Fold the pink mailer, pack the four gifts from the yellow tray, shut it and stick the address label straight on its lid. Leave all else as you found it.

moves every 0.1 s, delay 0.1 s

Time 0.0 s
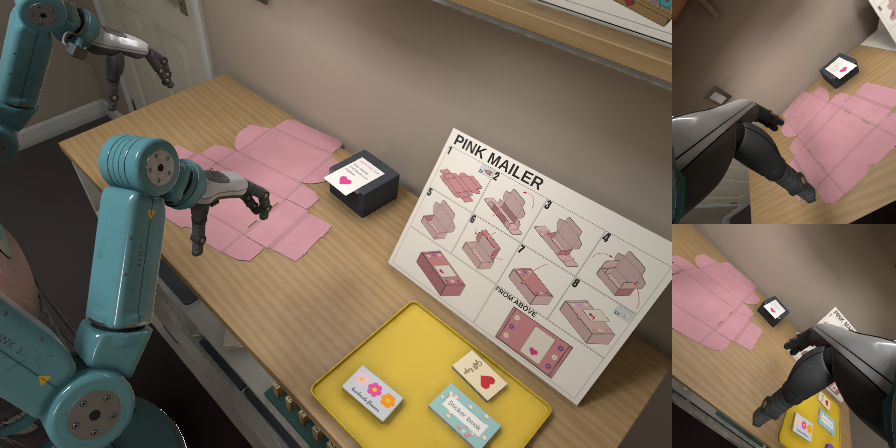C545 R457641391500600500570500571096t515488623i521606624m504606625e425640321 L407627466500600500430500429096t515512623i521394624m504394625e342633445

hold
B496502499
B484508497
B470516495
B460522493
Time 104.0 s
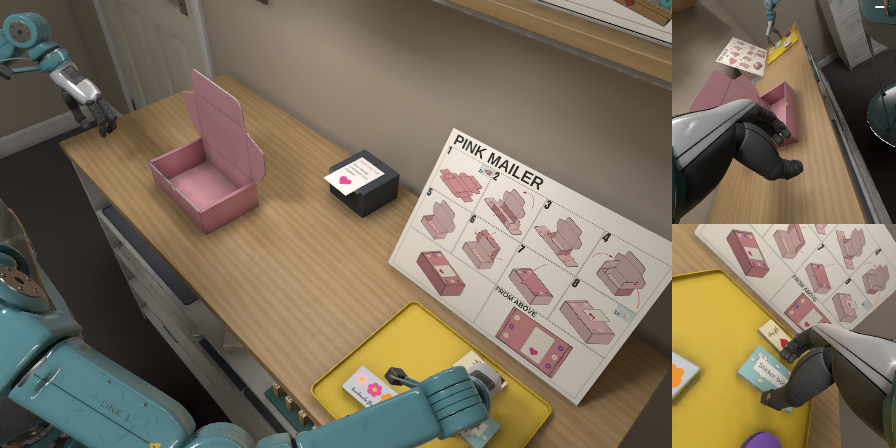C545 R549694342500600500574500568060t515510625i521584625m504585625e465647303 L365663490500600500409500542039t515480625i521426625m504426625e284645481

hold
hold
R500500500
Rt500501500i500497500m500497500
Rt500504500i500495500m500495500
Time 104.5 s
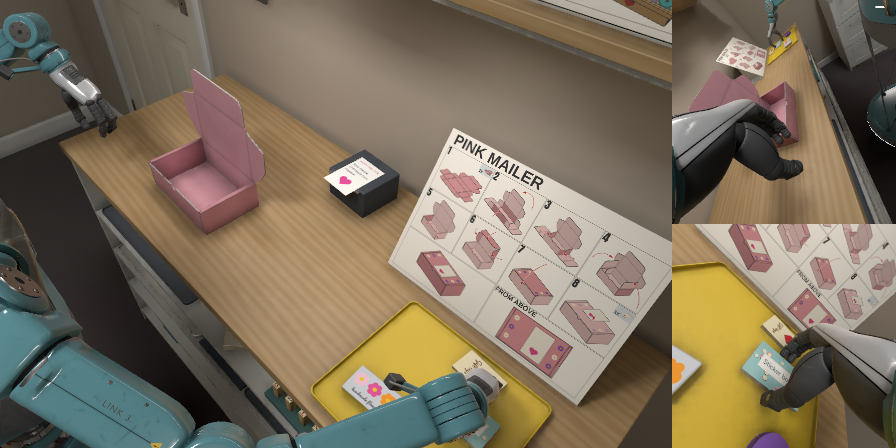C545 R549697342500600500574500568063t515508625i521586625m504586625e465648304 L365663490500600500409500542039t515480625i521426625m504426625e284645481

hold
Ri500495500m500495500
Rt500499500i500495500m500495500
Ri500499500m499500500
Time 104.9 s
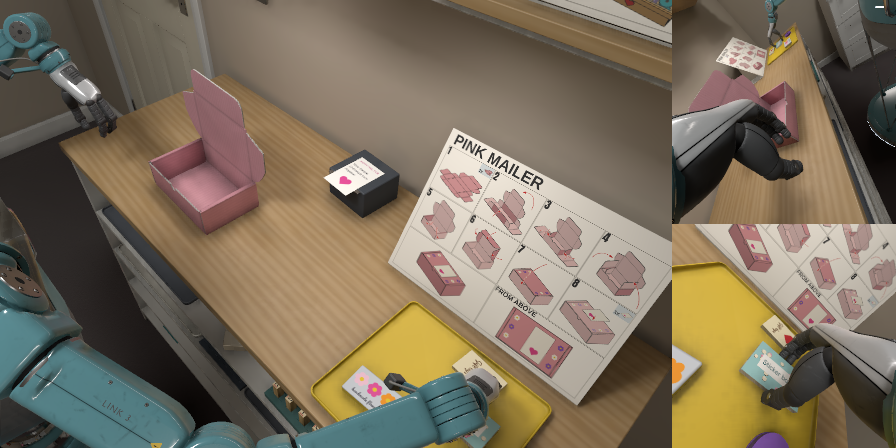C545 R549697342500600500574500568056t515510625i521581626m504581625e465648304 L365663490500600500409500542039t515480625i521426625m504426625e284645481

Rt500506500i500497500m500500499
Rt500514499i500495500m500499500
Rt501517498i500493499m500496499
Rt501514498i500492499
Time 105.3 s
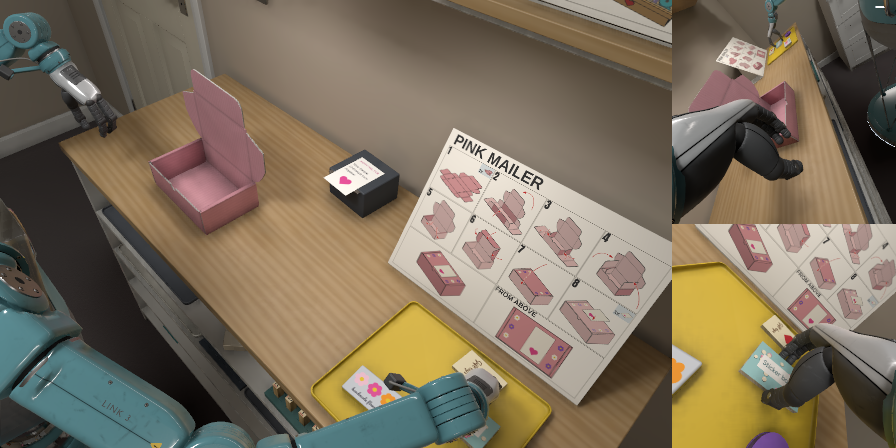C545 R549697342500600500574500568055t515511625i521580626m504581625e465648304 L365663490500600500409500542039t515480625i521426625m504426625e284645481

Rt501515498i499489498m500492499
hold
hold
R500488500i500490499m500494499
R499476501500499500500
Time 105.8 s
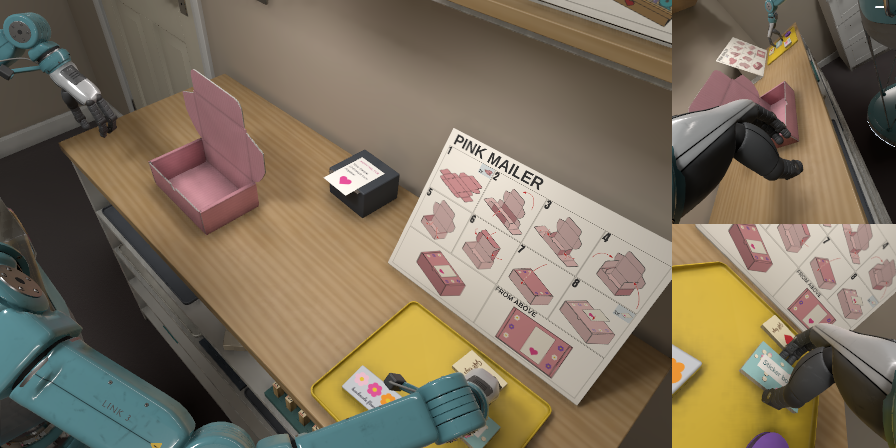C545 R549697342500600500574500568053t515512624i521579625m504580625e465648304 L365663490500600500409500542039t515480625i521426625m504426625e284645481

R494475506500498500500
R487481513500496500500
R477488523500491500500
R468493532500488500500
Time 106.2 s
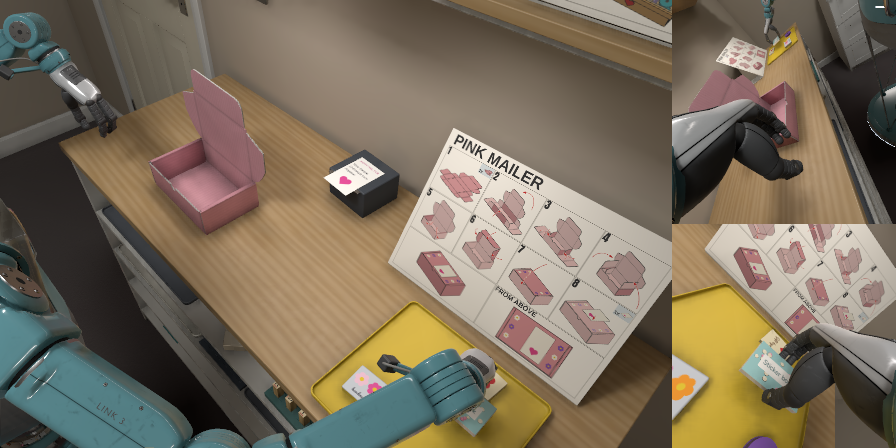C545 R545687346500600500570500571053t515512624i521579625m504580625e464645300 L365663490500600500409500542039t515480625i521426625m504426625e284645481

R461495540500485501500
R457495545501483501500
R455495546501483501500
R455494546500483501500
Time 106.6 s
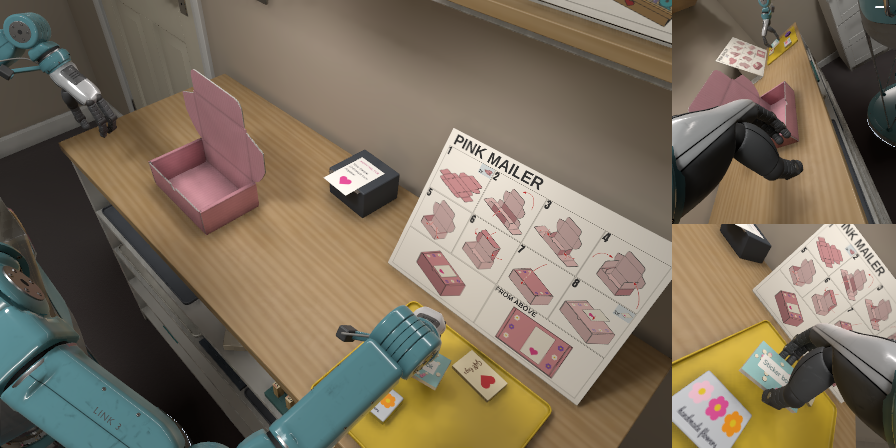C545 R528685363500600500552500585053t515512624i521579625m504580625e462647298 L365663490500600500409500542039t515480625i521426625m504426625e284645481

R455494546500483501500
R455494547501483501500
R455495546501483500500
R456494546500483500500
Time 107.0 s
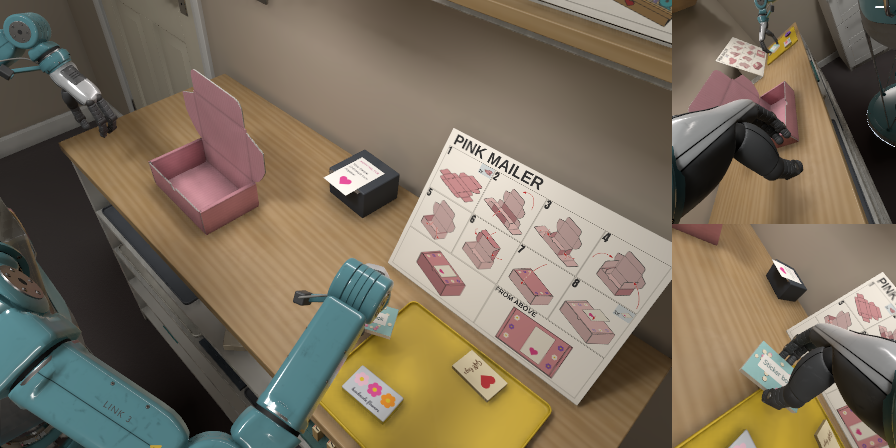C545 R509682383500600500530500596053t515512624i521579625m504580625e463650302 L365663490500600500409500542039t515480625i521426625m504426625e284645481

R456494546500483501500
R455494546501483501500
R455494545501483501500
R456494545500483500500
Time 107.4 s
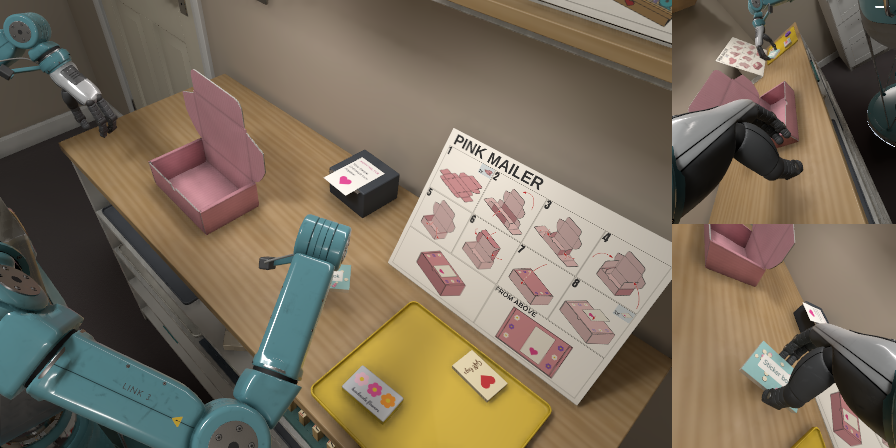C545 R489680403500600500505500600053t515512624i521579625m504580625e465655315 L365663490500600500409500542039t515480625i521426625m504426625e284645481

R456494546500483500500
R455494546500483500500
R455494546501483501500
R456494546501483501500
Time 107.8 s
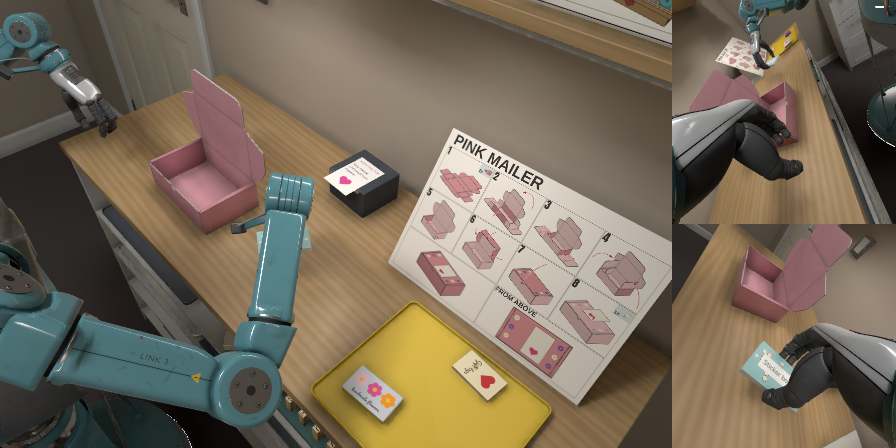C545 R470677423500600499479501598053t515512624i521579625m504580625e466658333 L365663490500600500409500542039t515480625i521426625m504426625e284645481

R456494545500484500500
R456495545500484500500
R458496545501486500500
R460497545501488500500
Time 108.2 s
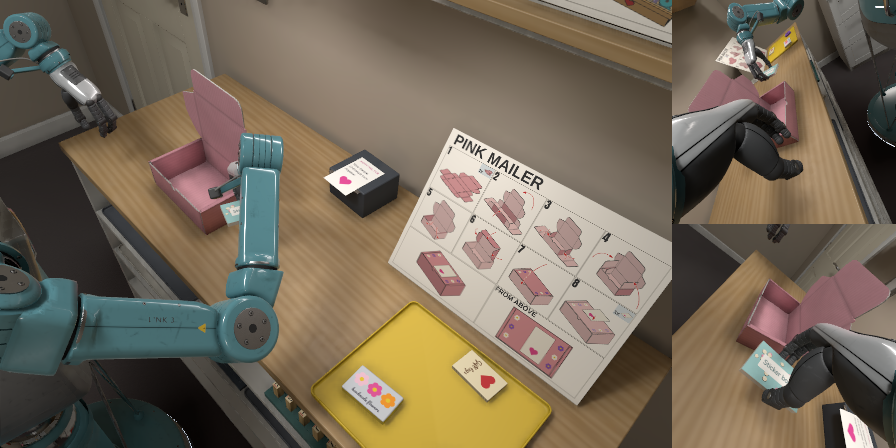C545 R451675442500600499456501590053t515512624i521579625m504580625e463657355 L365663490500600500409500542039t515480625i521426625m504426625e284645481

R462498544500490500500
R462499544500492500500
R463500544501493500500
R464500544501493500500
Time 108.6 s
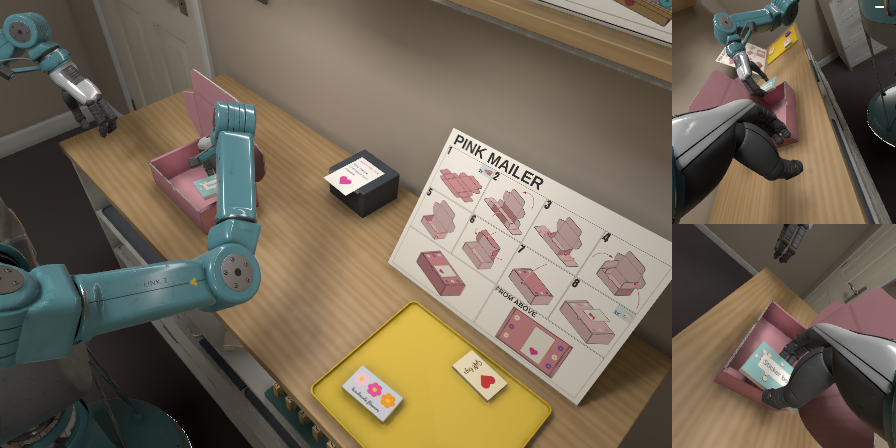C545 R435674461500600499444501583053t515512624i521579625m504580625e454652375 L365663490500600500409500542039t515480625i521426625m504426625e284645481

R464500543501493500500e476474538
R465501541501493500500e477466535
R474505533501495500500e478471528
R482511523501496500500e481482519
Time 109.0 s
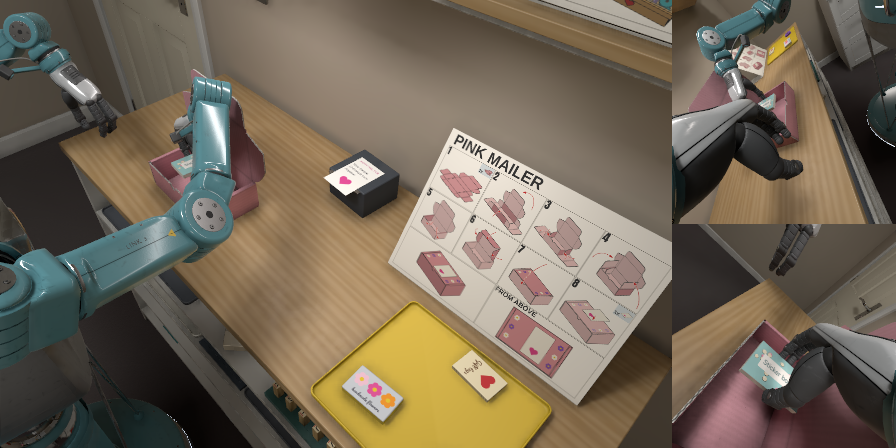C545 R419675479500600499435501576053t515512624i521579625m504580625e443641392 L365663490500600500409500542039t515480625i521426625m504426625e284645481

R491523513e488495509
R498533506e494503502
R500537502e496507499
R500536500e495507500
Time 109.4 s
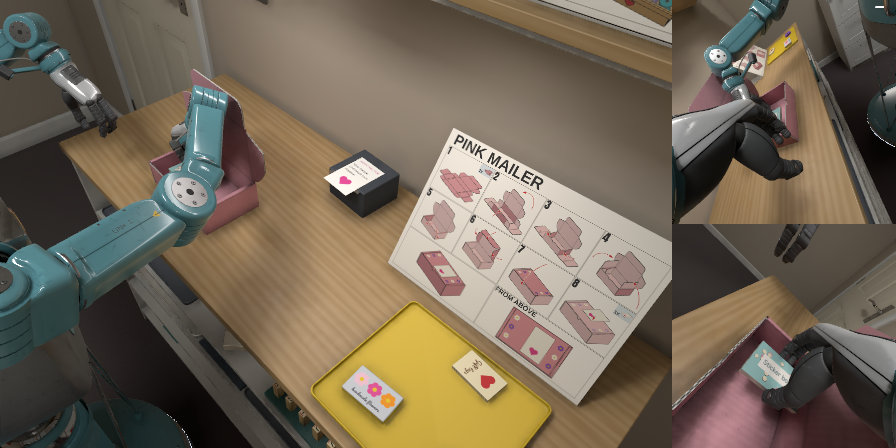C545 R416686484500600499433501574053t515512624i521579625m504580625e437637397 L365663490500600500409500542039t515480625i521426625m504426625e284645481

R500529500e496505501
R501520500e497502501
R501510500
hold
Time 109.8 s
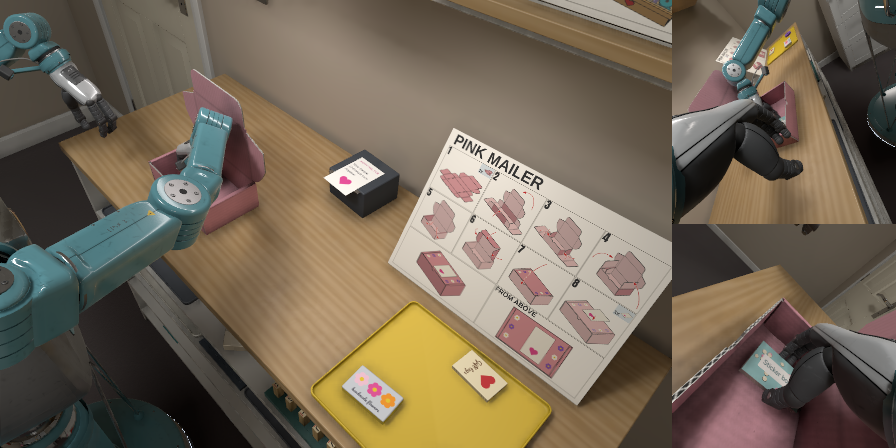C545 R416697484500600500433500575053t515512624i521579625m504580625e435639398 L365663490500600500409500542039t515480625i521426625m504426625e284645481

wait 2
Rt500508500i500495500m500497500
Rt500501500i500500501m500499500
Rt500499500i500501500m500501500
Rt500499500i500502500m500502500
Rt500499500i500503500m500503500
Rt500498500i500504500m500503500
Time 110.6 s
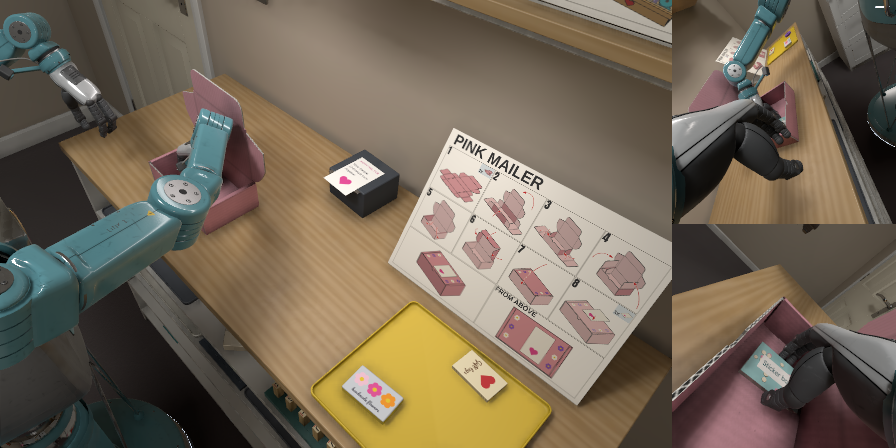C545 R416697484500600500433500575057t515509624i521580626m504581625e435639398 L365663490500600500409500542039t515480625i521426625m504426625e284645481

Rt500497500i500505500m500505500
Ri500505500m500503500
Rt500499500i500504500
Ri500503499m500501500
R500495500
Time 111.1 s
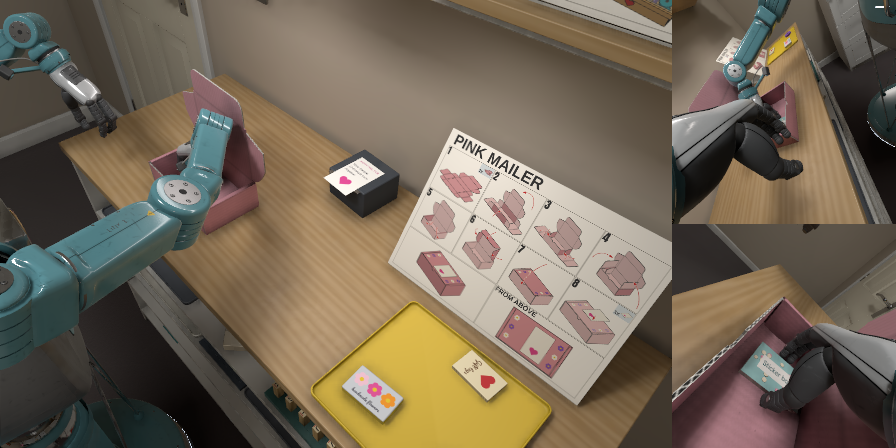C545 R416697484500600500433500575064t515506625i521585626m504585625e435639398 L365663490500600500409500542039t515480625i521426625m504426625e284645481

R500485500
R500471500t500501500i500500501m500501500e512484499
R500458500i500499501
R502456497
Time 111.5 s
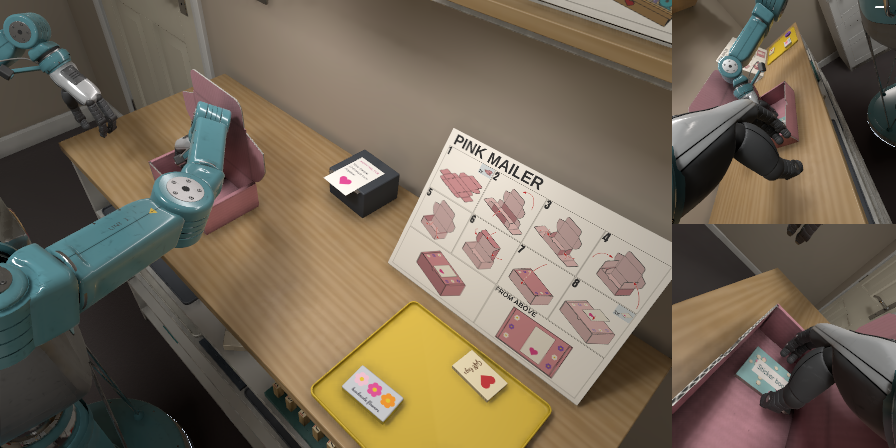C545 R416691484500600500433500575065t515507624i521587625m504585625e438636397 L365663490500600500409500542039t515480625i521426625m504426625e284645481

R505462493500501501500t500501500
R512474485500503501500
R522487475500504500500
R532495464500506500500e542501463
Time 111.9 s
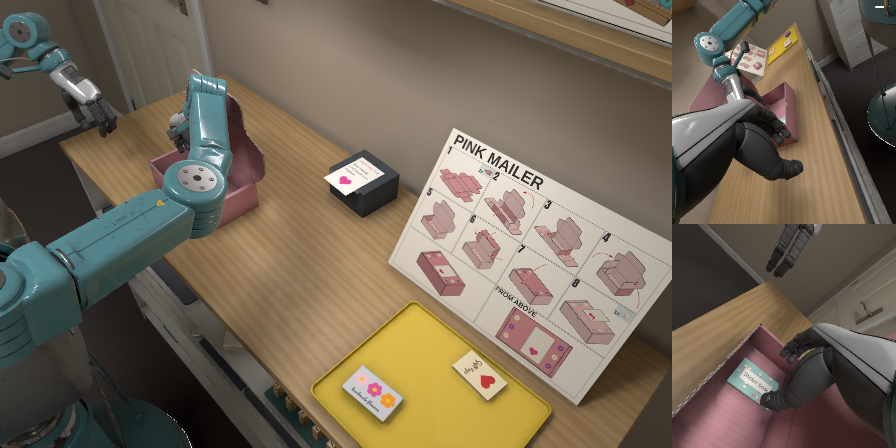C545 R418675481500600500435500576064t515507624i521586626m504586625e446630394 L365663490500600500409500542039t515480625i521426625m504426625e284645481

R539499455499508500500e545502453
R542499450499508501500e542502447
R543499448500508501500e536502444
R545499449500509500500
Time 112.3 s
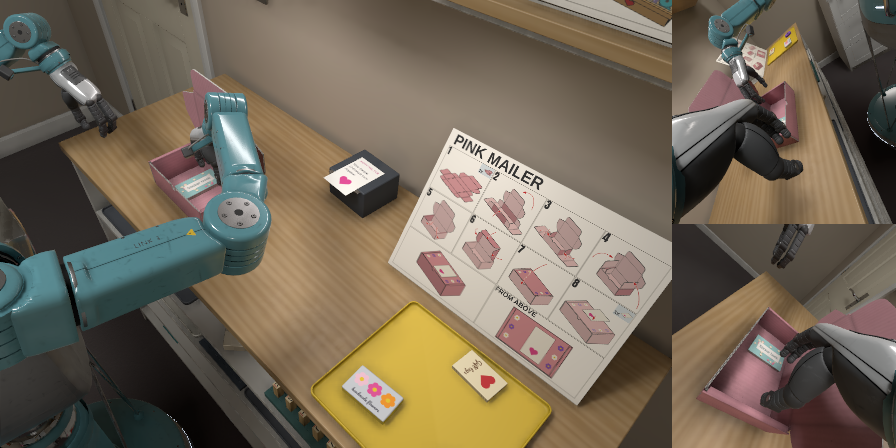C545 R432673466501600500442500582064t515507624i521586626m504586625e465630375 L365663490500600500409500542039t515480625i521426625m504426625e284645481

R546501450499511500500 L500500499
R548503453499514501500
R551503456499517501500
R553504458499518500500e508495449
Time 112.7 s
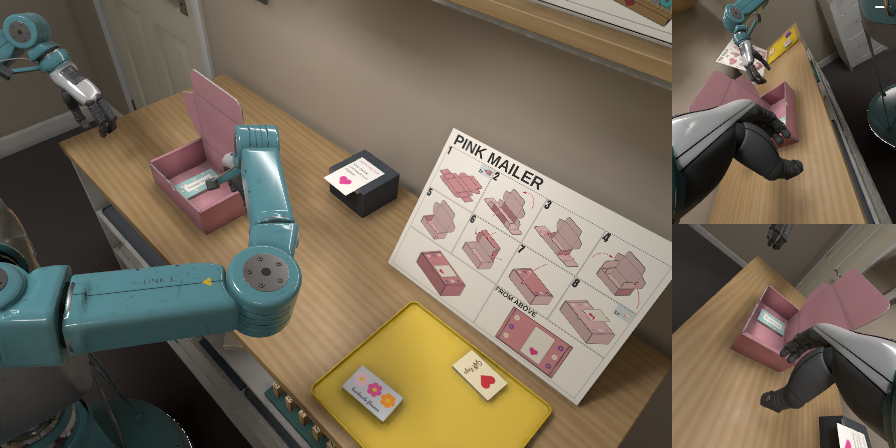C545 R454673442500600501458499591064t515507624i521586626m504586625e475631350 L365663490500600500409500542039t515480625i521426625m504426625e284645481

R553504459499519500500e504494452
R553505459499520500500e501495455
R552505458500520500500e498495458
R553505458500519500500
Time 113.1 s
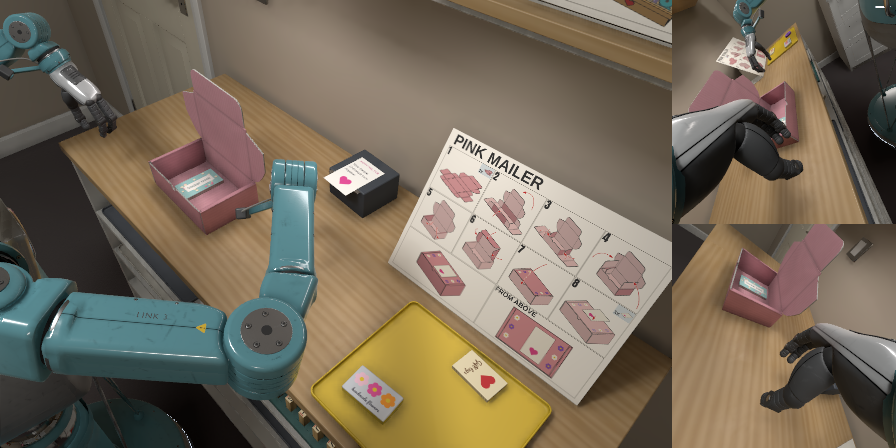C545 R476675424500600500485500599064t515507624i521586626m504586625e477629329 L365663490500600500409500542039t515480625i521426625m504426625e284645481

R553504459500519500500
R552505459499520500500
R553504459499520499500
R553504458500520499500
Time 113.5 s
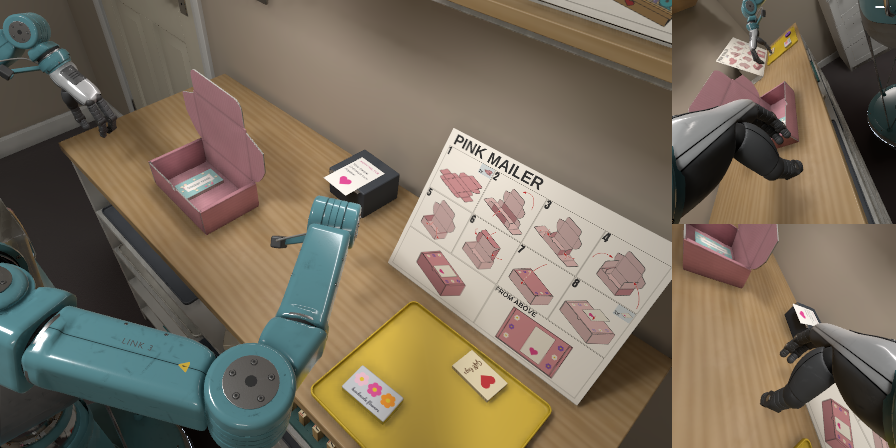C545 R499677406499600500515500599064t515507624i521586626m504586625e475628314 L365663490500600500409500542039t515480625i521426625m504426625e284645481

R553505458500519500500
R553504459500519500500e497495489
R552505459499520499500e498495493
R553504459499520499500e499498498
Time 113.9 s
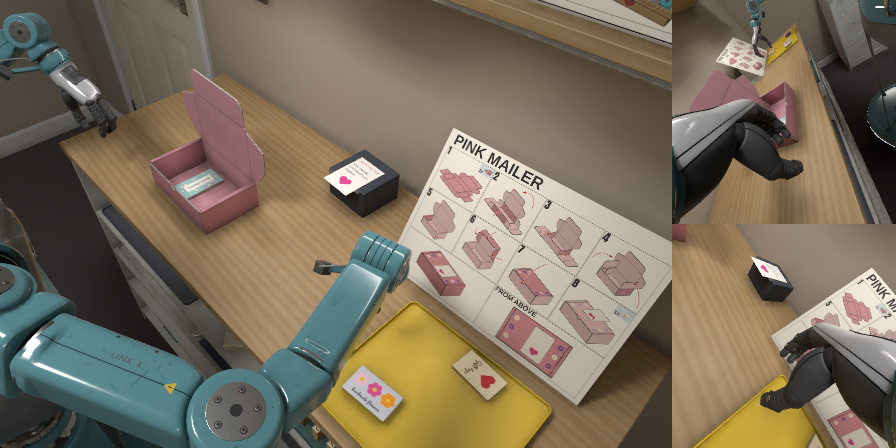C545 R519679390499600500539500592064t515507624i521586626m504586625e473626306 L365663490500600500409500542039t515480625i521426625m504426625e284645481

R553504459500520500500e501500503
R552504459500520500500
R551504460500519499500
R544504466499516499500
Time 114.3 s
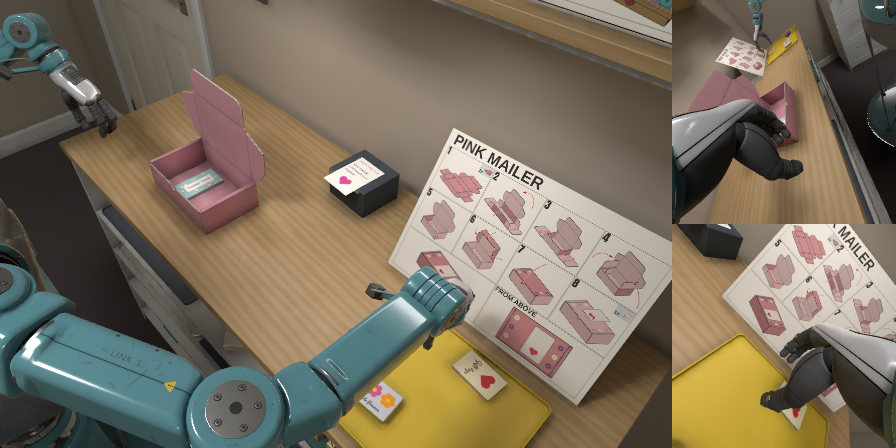C545 R545681370499600500567501574064t515507624i521586626m504586625e473626308 L365663490500600500409500542039t515480625i521426625m504426625e284645481

R533504474499513499500
R521502485500508499500
R509500495
R502500500
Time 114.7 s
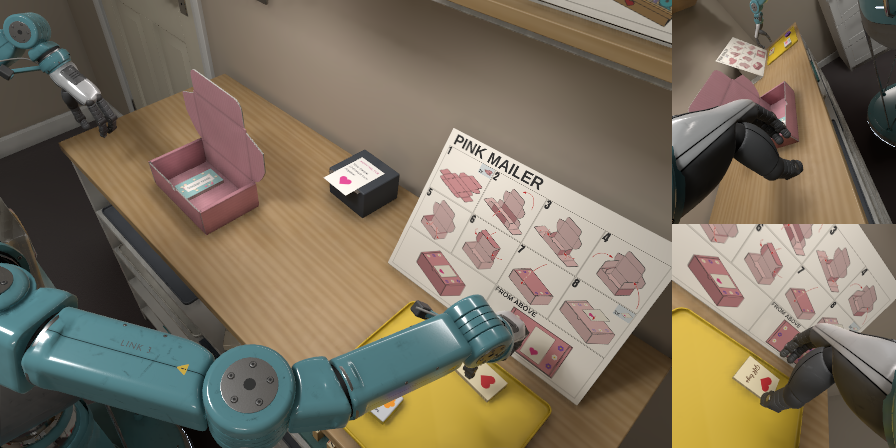C545 R559682358499600501580500560064t515507624i521586626m504586625e475627315 L365663490500600500409500542039t515480625i521426625m504426625e284645481

hold
hold
hold
R500512500t500502500i500498500m501498500
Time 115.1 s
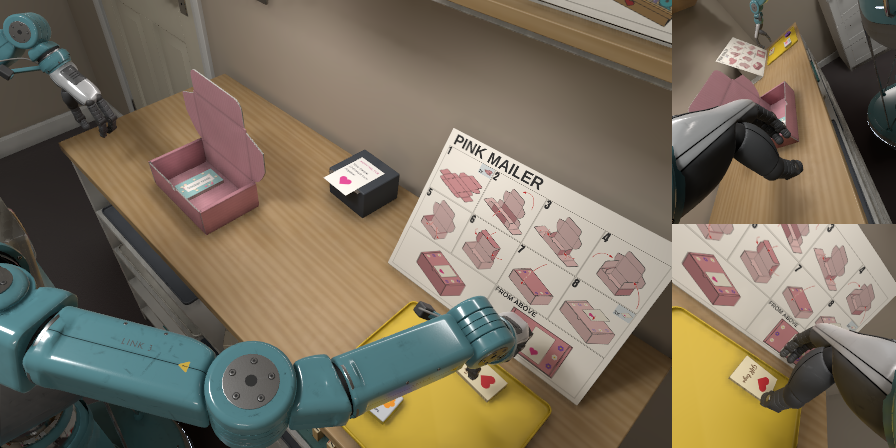C545 R560682358500600500580500560064t515507624i521586626m504586625e475628316 L365663490500600500409500542039t515480625i521426625m504426625e284645481

R500524500t500503500i500499500m501499500
R500530501500499500500t500508500i500496500m500497500
R500529500t500502500i500499500m500499500
R498522499t500499500
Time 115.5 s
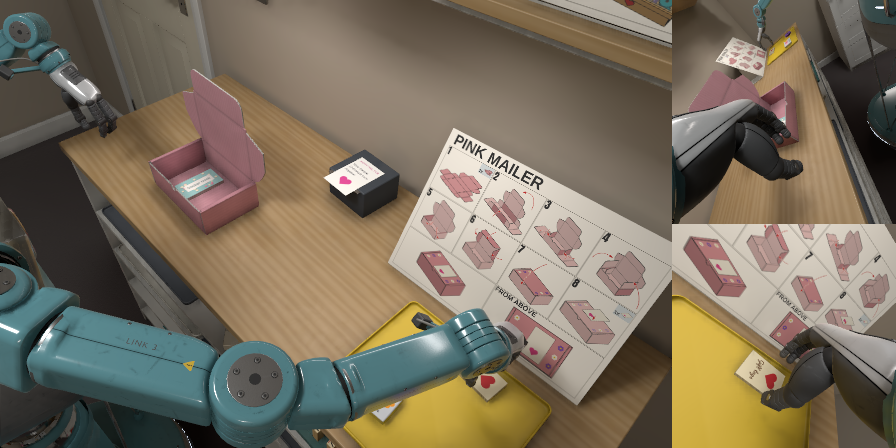C545 R560690358500600500580500560059t515511624i521584626m504584625e475631318 L365663490500600500409500542039t515480625i521426625m504426625e284645481

R497513498
R498506499
hold
hold
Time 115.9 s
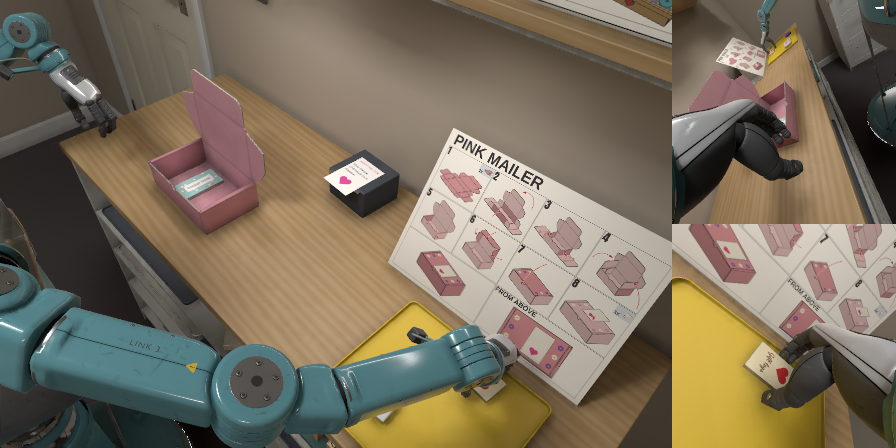C545 R559697357500600500580500560058t515510624i521583626m504583625e475634319 L365663490500600500409500542039t515480625i521426625m504426625e284645481

Ri500502500
Rt500503500i500498500m500498501
Rt500505500i500496500m500495501
Rm500495500
Rt500504500i500495500m500495500
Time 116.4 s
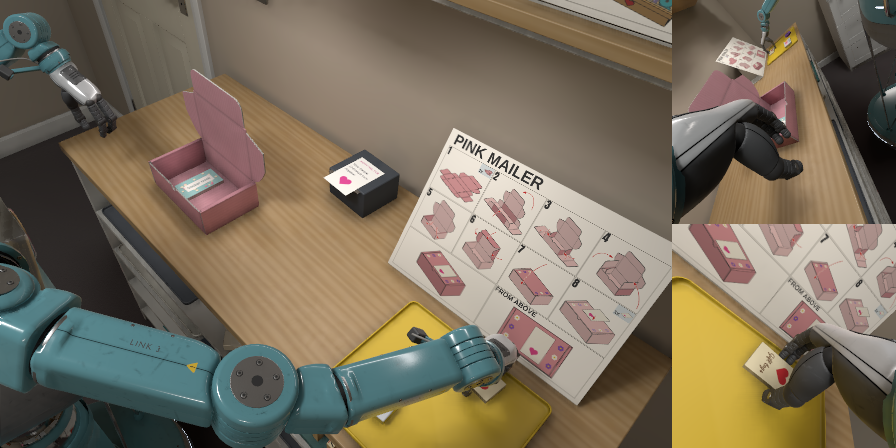C545 R559697358500600500580500560053t515513625i521580626m504581626e475634319 L365663490500600500409500542039t515480625i521426625m504426625e284645481

Rt500504500i500495500m500494500
Rt500504500i500495500m500495500
Rt500499500i500498500m500500499
Rt500505499i500497499m500499499
Rt501511499i500494499m500497499
Rt501516497i500491498m500495499
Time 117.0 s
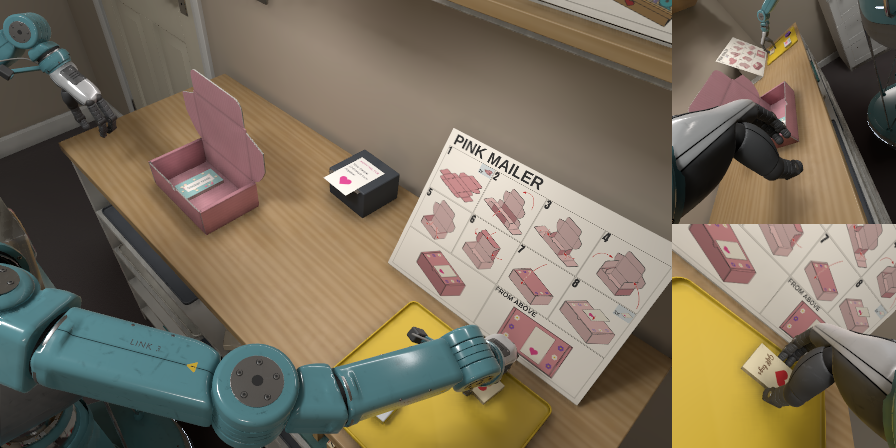C545 R559697357500600500580500560048t515514624i521576625m504577625e475634319 L365663490500600500409500542039t515480625i521426625m504426625e284645481

Rt501515498
Rt501515498i500490499m500494499
R500500500
hold
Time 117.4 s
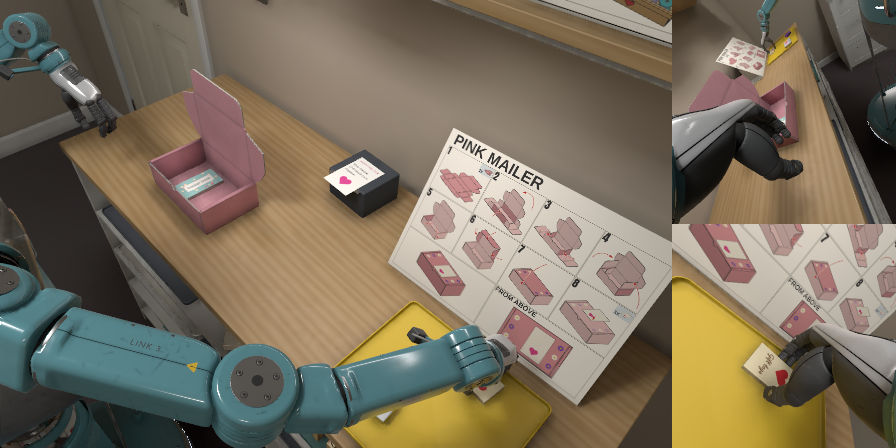C545 R559697357500600500580500560045t515516624i521576625m504576625e475634319 L365663490500600500409500542039t515480625i521426625m504426625e284645481

hold
R500488500
R499476501500499500500
R493474505500497500500
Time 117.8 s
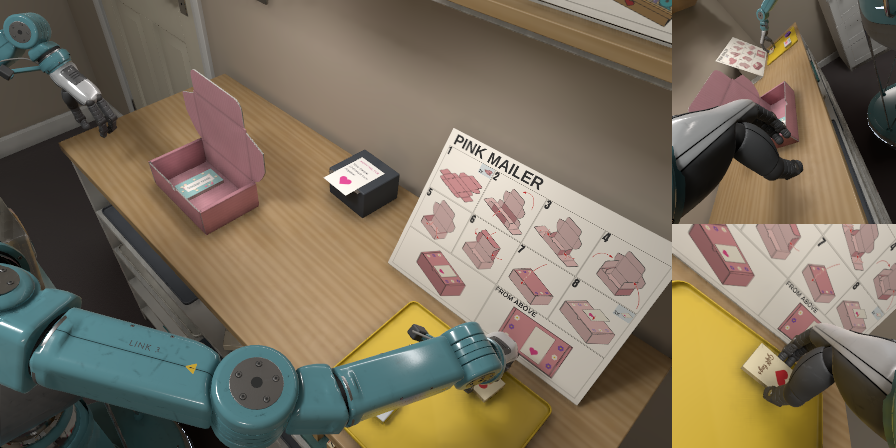C545 R559695357500600500580500560045t515516624i521576626m504576625e475633318 L365663490500600500409500542039t515480625i521426625m504426625e284645481

R485481512500494500500e498488484
R473489522500490500500
R462493530500486500500
R453495536500483500500
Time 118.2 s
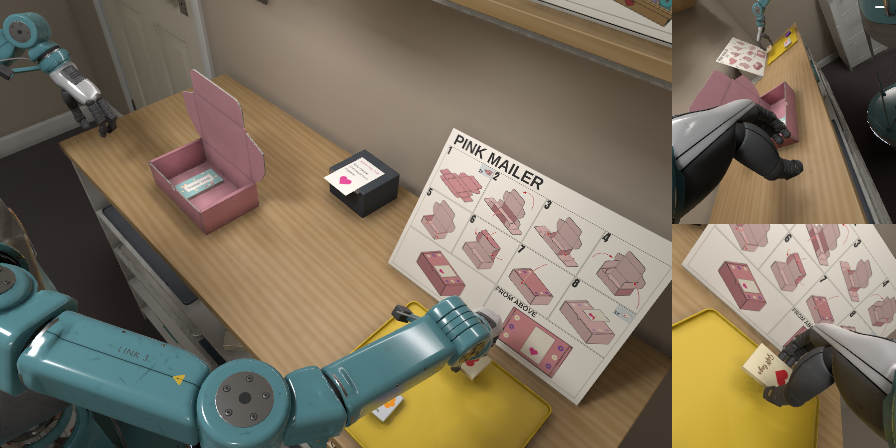C545 R550686364500600500572500569045t515516624i521576626m504576625e474629311 L365663490500600500409500542039t515480625i521426625m504426625e284645481

R450494539500482501500
R448494541500482501500
R448494541500481501500
R448494541500481501500e502498504
